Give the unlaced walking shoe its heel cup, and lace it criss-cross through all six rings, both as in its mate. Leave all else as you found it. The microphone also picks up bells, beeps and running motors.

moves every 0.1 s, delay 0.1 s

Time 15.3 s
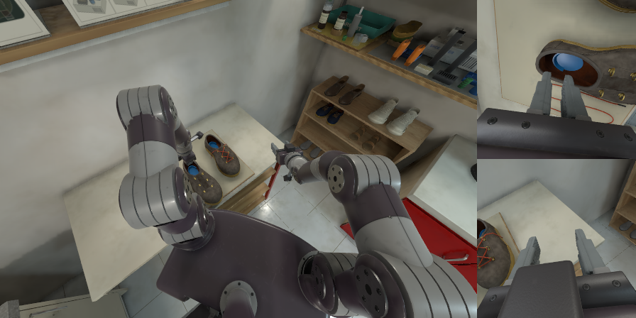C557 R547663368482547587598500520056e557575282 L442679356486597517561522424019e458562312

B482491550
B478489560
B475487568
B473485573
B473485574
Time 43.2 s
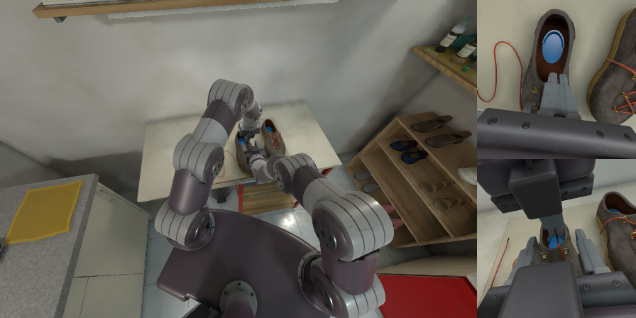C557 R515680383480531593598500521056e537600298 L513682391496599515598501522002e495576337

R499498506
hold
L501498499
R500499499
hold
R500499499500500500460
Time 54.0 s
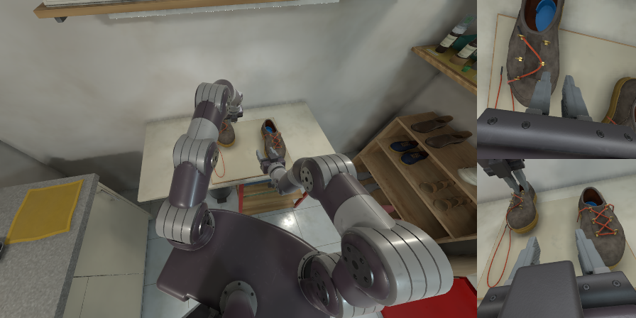C557 R531673366477537590597500524056e549586289 L494680419493594532598500521021e484584346

L517499474498500500500
L517499475
L517500476498500499500
L516499476
L516499475
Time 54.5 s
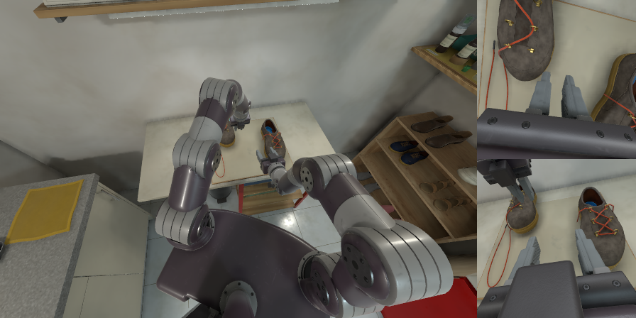C557 R531673366477537590597500524056e548586290 L502680407494595530598500521021e489577342

L516499476498500500500
L515499477
L513500481
L510500485499500500500
L507499488
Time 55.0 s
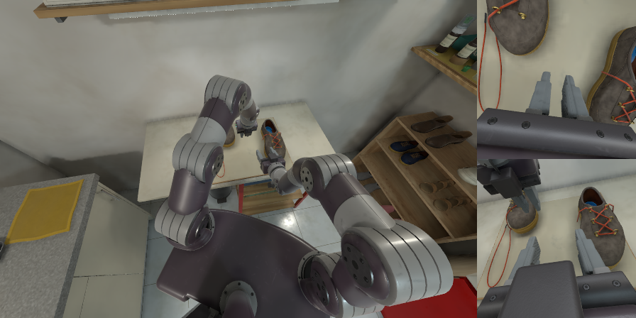C557 R531673366477537590597500524056e548586290 L510680396494596528598500521021e494573337

L504499492499500499500
hold
hold
L500499499
hold
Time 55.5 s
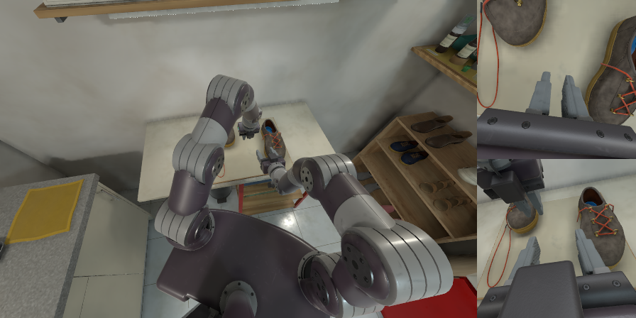C557 R531673366477537590597500524056e549586290 L512680393495596527598499521021e495572335

L500499499500500500515
L496499504501500501500
L491499511
L484499521503501501500
L477498531504501501500
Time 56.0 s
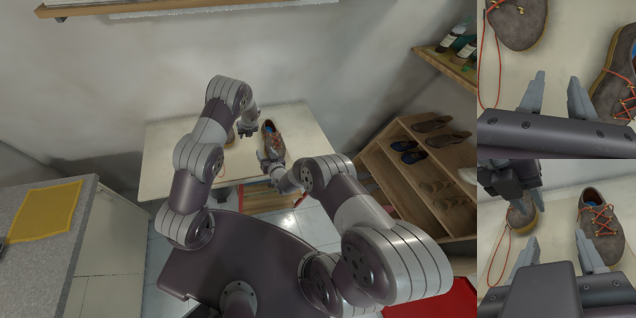C557 R531673366477537590597500524056e548586290 L510680396494596528598500521036e495573337

L472498537505501501500
L470497541506501501500
L470498541506501501500
L471498539506500502500
L473500536505500502500
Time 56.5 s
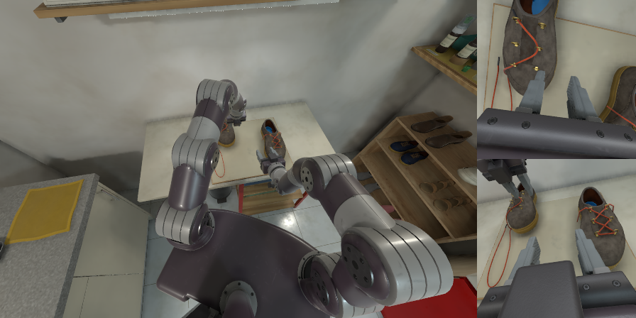C557 R531673366477537590597500524056e549586290 L495680416493593536598500519036e486580344

L476502533505500501500
L479504528505500501500
L482504523504500501500
L487502517503500501500
L492501510
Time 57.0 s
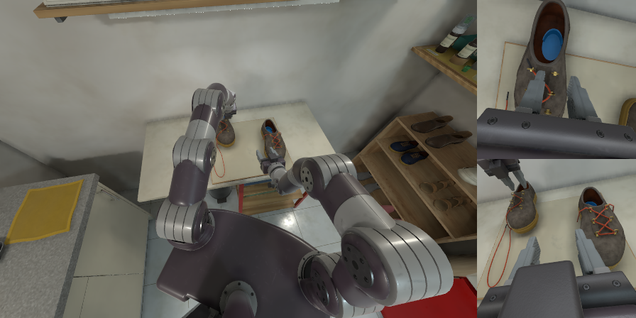C557 R531673366477537590597500524056e549586289 L484682432491591541598501520036e480591350

L497499504502500500500
hold
L501498499
hold
L501499499500500500495
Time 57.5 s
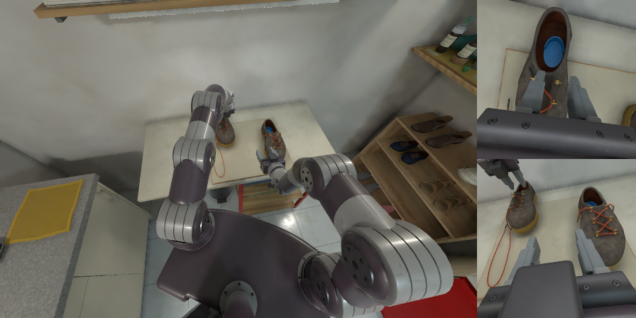C557 R531673366477537590597500524056e549586290 L483682434491590543598500520036e479593351

L501501500499501500500
L501504500497501500500
L501508501494500499500
L503511501493500498500
L503511500495501499500
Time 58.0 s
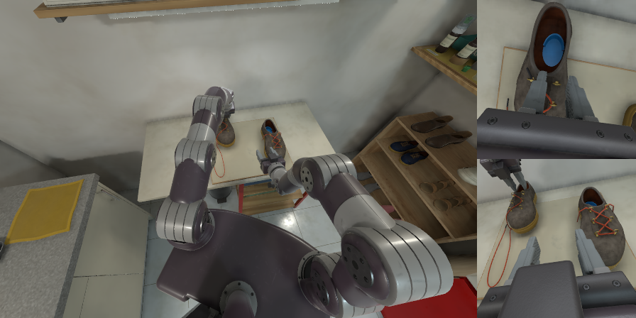C557 R531673366477537590597500524056e549586290 L483685435492592537598501519031e478598352

L502509499497501499497
L501505498
L500502498
L500500498
hold
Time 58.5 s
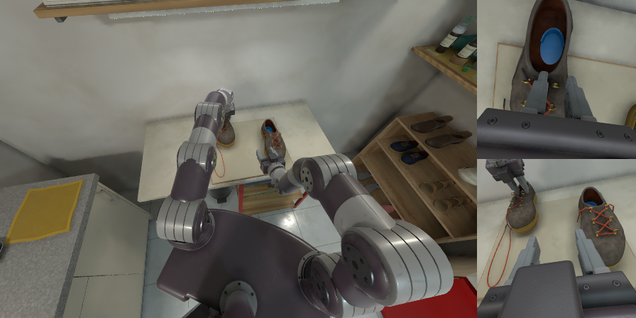C557 R531673366477537590597500524056e549586289 L484689435494594533598500518028e478605354

L501499499500500500495
hold
L501499498501500501495
hold
L500498498500500500495
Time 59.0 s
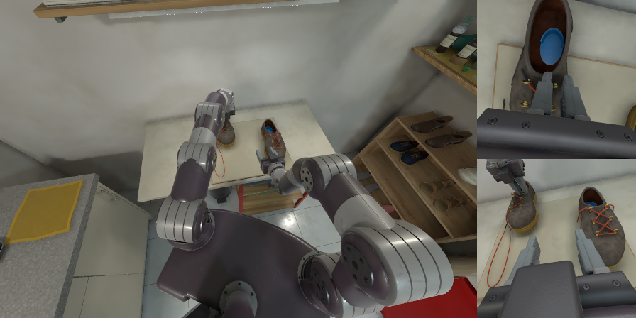C557 R531673366477537590597500524056e549586289 L484689435493594534598501518018e478606354

hold
L500498499500500500495
hold
hold
hold
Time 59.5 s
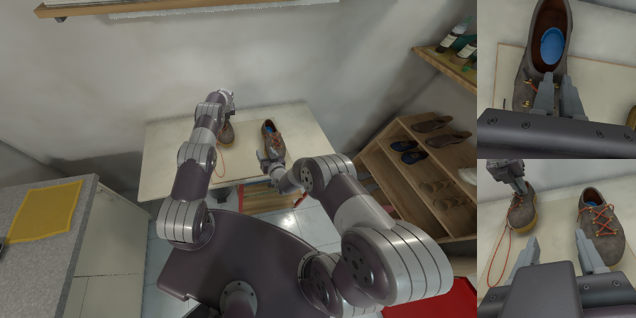C557 R531673366477537590597500524056e549586289 L484689435494594533598500518014e478606354

hold
L501498499500500500504
hold
L501497498
L501496497501500500500
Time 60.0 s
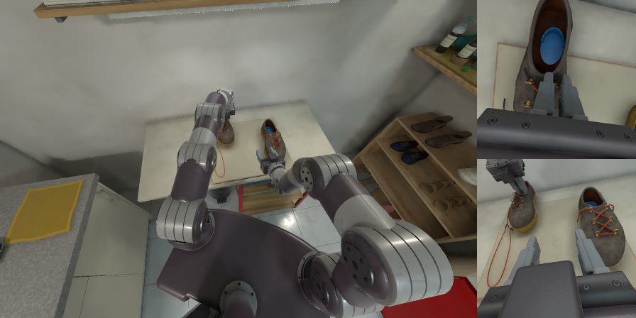C557 R531673366477537590597500524056e549586289 L484689435494594533598500518013e478606354

L502494496
L504491494
L507489490
L510490485
L513490480
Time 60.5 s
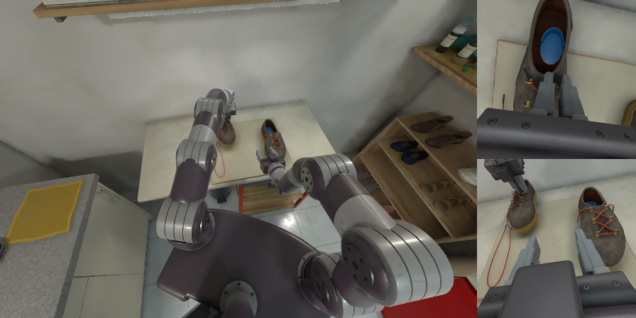C557 R531673365477537590597500524056e549586289 L486687433494594534598500518013e479601352

L517491475
L520493471
L522496468499499500500
L524498466
L524498466
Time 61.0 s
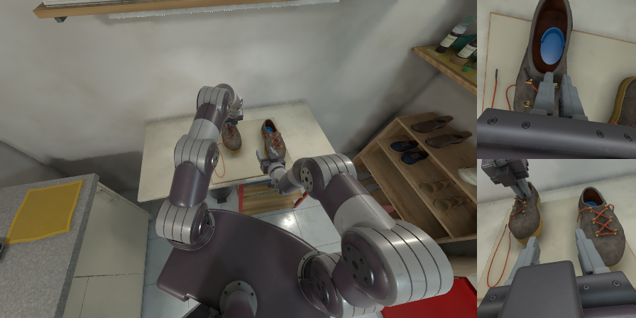C557 R531673365477537590597500524056e549586289 L495685419494594534598500519013e484588348

L524498466
L524497466
L524498466500499500500
L523498467
L521499469
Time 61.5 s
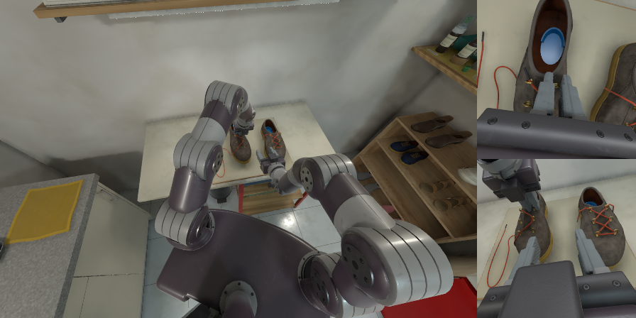C557 R531673366477537590597500524056e549586289 L507685402494594534598499520013e493579340

L519500472499500501500
L516501477
L512502482
L507502487500500500500
L504501492
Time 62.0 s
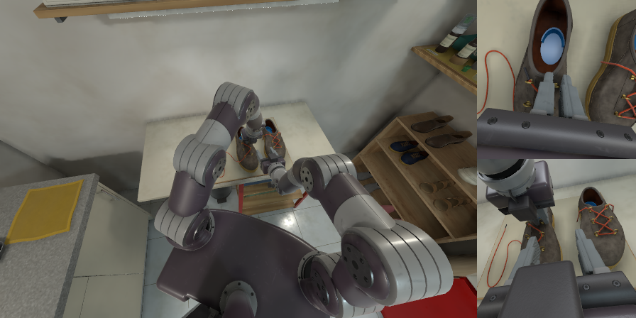C557 R531673366477537590597500524056e548586290 L516686391493594534598500520013e499576334

hold
L501498498
hold
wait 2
L500499498
L500501498
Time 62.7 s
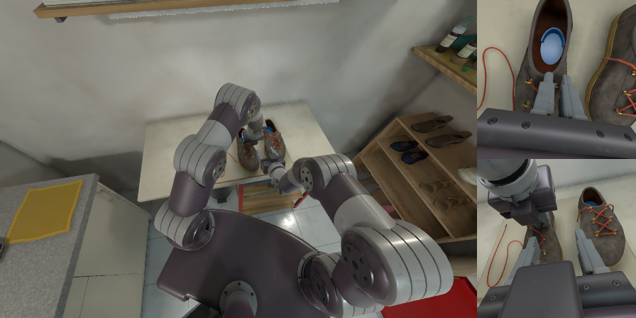C557 R531673366477537590597500524056e548586290 L516687389493594534598500520013e500576334

L500503498
L500504498
L500503498
L499501498
hold
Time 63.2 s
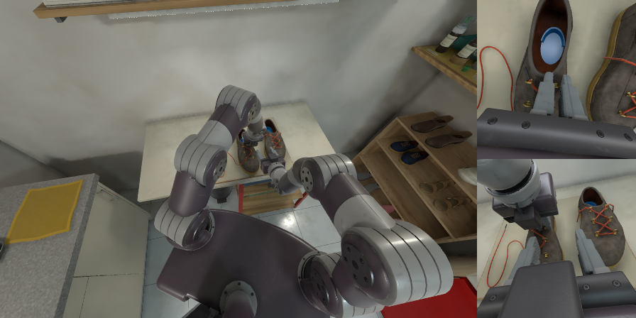C557 R531673366477537590597500524056e548586289 L516689389493594534598500520013e500578334

L500500499500500500514
hold
hold
hold
L499498499
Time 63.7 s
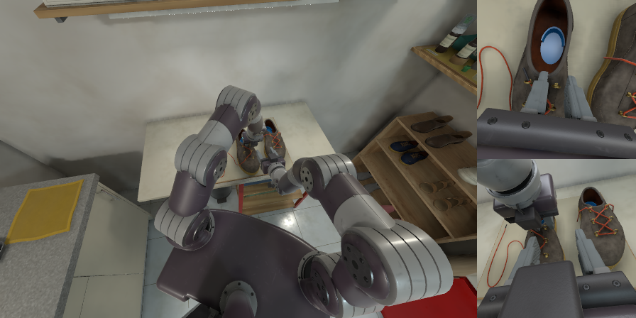C557 R531673366477537590597500524056e548586290 L517689390493594534598500520027e500579335

L499496499
L499493499500499500511
L498489498499498500500
L495486498498496499500
L487488500496490498500
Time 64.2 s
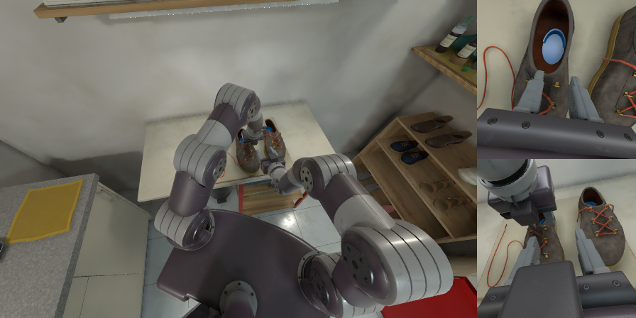C557 R531673366477537590597500524056e548586290 L516686389493594533597500522038e500577334

L479494500494484498500
L475497501492481497500
L476498501492481496500
L481498501493484497500
L487499499495489498500
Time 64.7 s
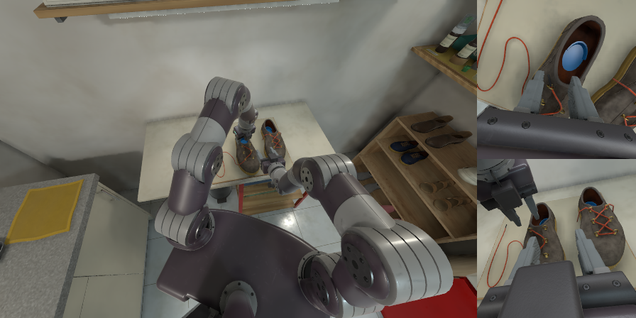C557 R531673366477537590597500524056e549586290 L505684390490598518587499550038e494574337

L494499499498495499500
L498499499
hold
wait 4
L499499499
hold
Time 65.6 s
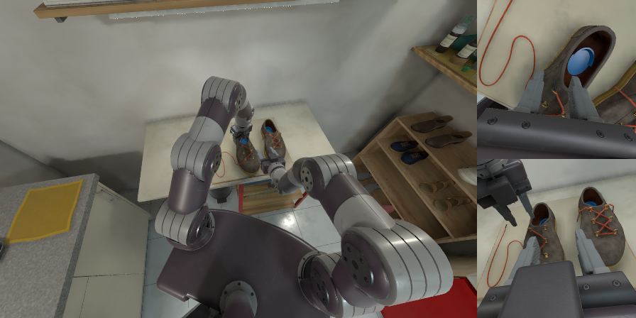C557 R531673366477537590597500524056e549586290 L503684390490598514583500556038e491575339

hold
hold
R496502502499500500460 L500500498501498498495
R491507505498501499460 L500502498503496495500
R483513509496502499460 L500503497505494490495
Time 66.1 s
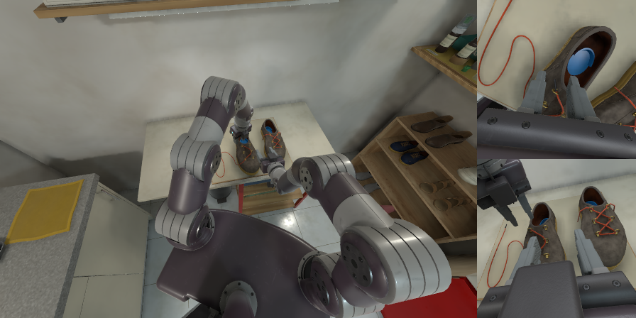C557 R530674367478538590597501524038e548587290 L502684390492599515582498557033e491575339

R478517513495502499477 L500504496506492487500
R478519513494501499500 L499504496506491486495
R481519511495501499500 L499504497506491485500
R488517506497501499500 L499504497506491486495
R495515502498501499500 L498503497506491488500
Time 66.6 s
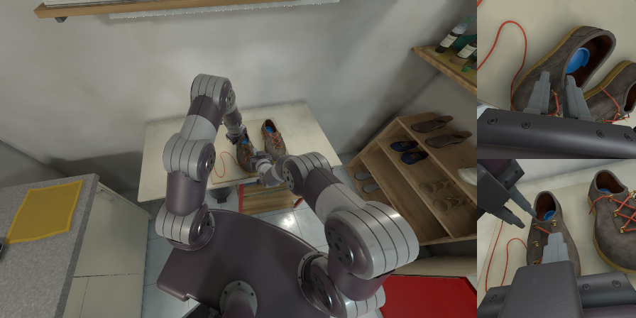C557 R521683373481546587598500521000e541593295 L503687389513596526569473567018e486573338

R498512499 L499501497506493490497
R500508499 L500501496505495492500
R501505498 L500502495503497494500
R501502499
hold
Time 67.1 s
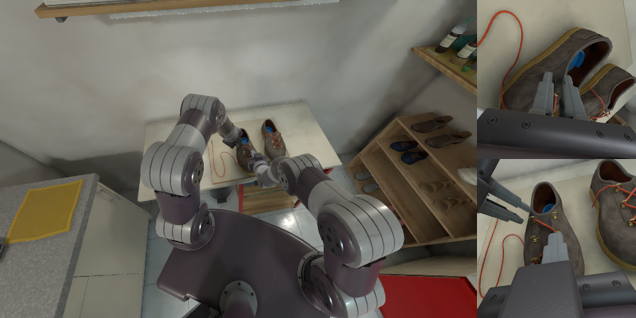C557 R520689374482547587598500520000e539598297 L502688389524590535557457571015e479579329

hold
hold
hold
hold
R500498498 L501499497
hold
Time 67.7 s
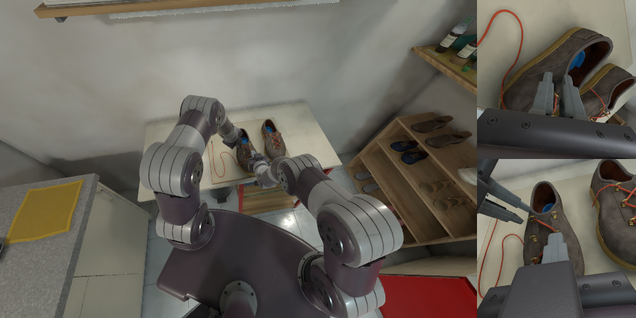C557 R520689374482547586598500520000e539598297 L502688388524591535557458571015e479580328

hold
R501499499
hold
L501499499500499500496
L502500499
R500500499 L503503500
R501501499 L504505501
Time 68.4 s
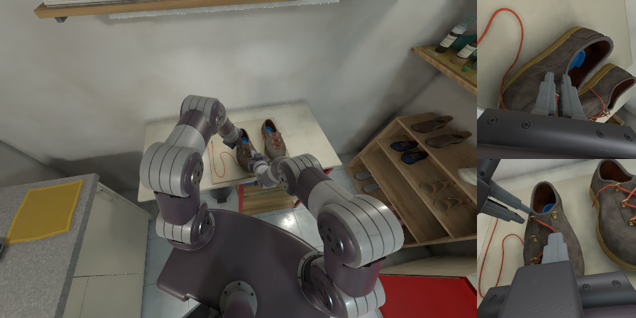C557 R520689374482547586598500520000e539598297 L502688388524591535556458571011e479580328

R501501499 L504506501
R501501499 L503505501
L502503500
R500500498
L501502500500500500489
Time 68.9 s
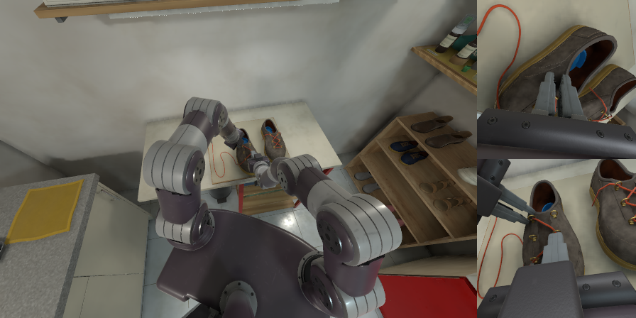C557 R520690374482547587598500520000e539599297 L504691389524591535556458571011e480582330

L501501500
hold
hold
hold
hold
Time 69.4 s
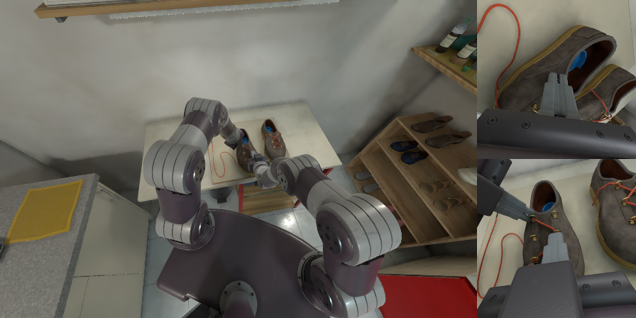C557 R520690374482547586598500520000e539599297 L504691389524591535556458571002e480583330

hold
R501501499
R501502499
R500502499
R500502499
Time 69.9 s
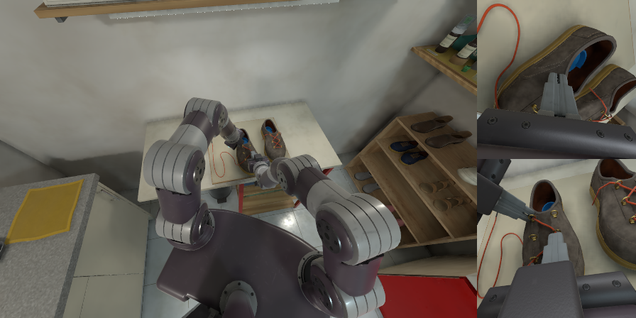C557 R520690374482547587598500520000e539600297 L504691389524591535556458571002e480583330

R500502499
hold
hold
R501502499
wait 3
R501503498
L500498499
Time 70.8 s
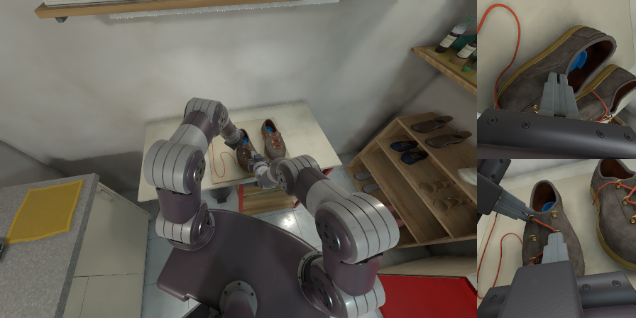C557 R520691374482546587598500520000e539600298 L504692389524591535556458571003e481583330

L499497501501501503500
L497496502502501507500
R500502499 L497496503502502508500
L496496503502502508500e507492507
L496496503502501508500e506496503
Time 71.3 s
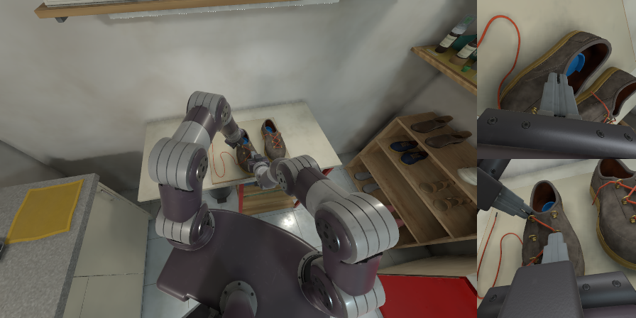C557 R520691374482546587598500520000e539600298 L503690391516592536561462569003e482580332

L497495504502501508500
R501502498 L496496504503501508500
R501503498 L495496503503500509500
L494495504503500509500
L496495504502501509500
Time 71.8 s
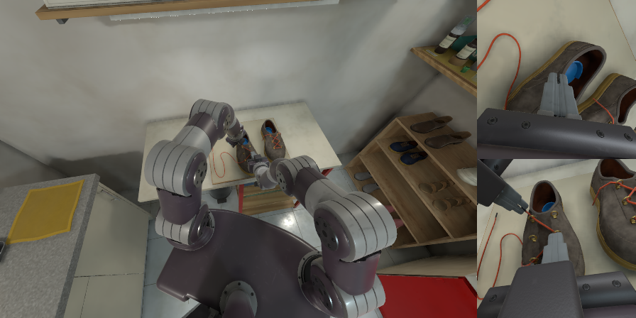C557 R520692374482546587598500520000e539601298 L500690393504591540568468566003e484583328

L496496504503501508500
L497496503502501506500
L498498501501500503500
hold
hold
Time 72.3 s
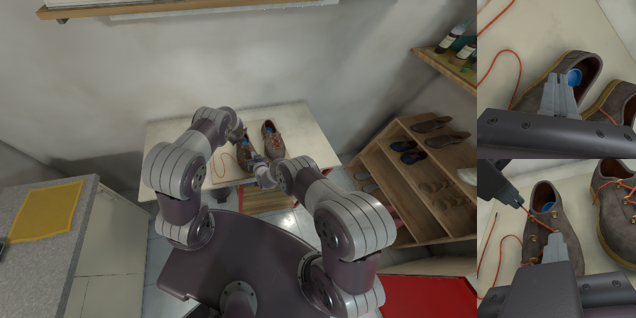C557 R520692374482546587598500520000e539601298 L498689395495590543571473565003e485586325

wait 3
L501499500
hold
hold
L500499499
hold
L500499500
L498497502501501503500
L495495505501502505500
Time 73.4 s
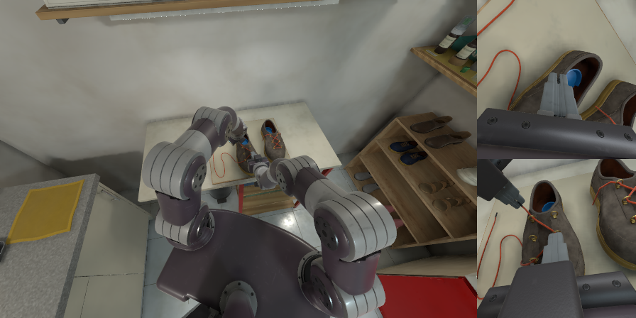C557 R520692374482546587598500520000e539601298 L498689395495590543571473565003e485586325

L491493509502502509500
L487490513502503512500
L484488517503504514500
L483486519503504514500
L481484521503504514500
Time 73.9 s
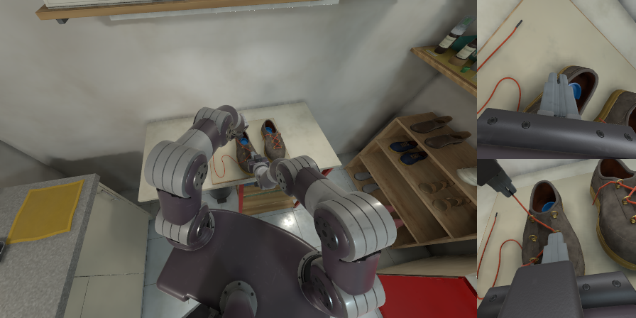C557 R520692374482546587598500520000e539601298 L493685401483587546578484560003e486588326

L479482524504504513500
L478482525504504512500
L479481526504504510500
L479480527504505507500
L479480527504506504500
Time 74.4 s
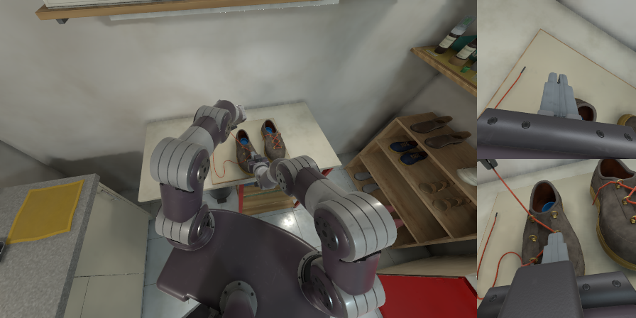C557 R520692374482546587598500520000e539601298 L482676414468579553585498553003e484590331

L480479528504506503500
L480480528504505502500
L480480528504505502500
L482482526503505501500
L486485520502504501500
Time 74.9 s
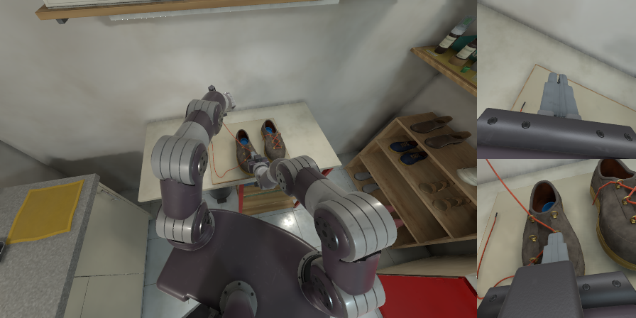C557 R520692374482546587598500520000e539601298 L471666430470574561589500545003e478589336

L491490512502503501500
L496494505
hold
hold
hold
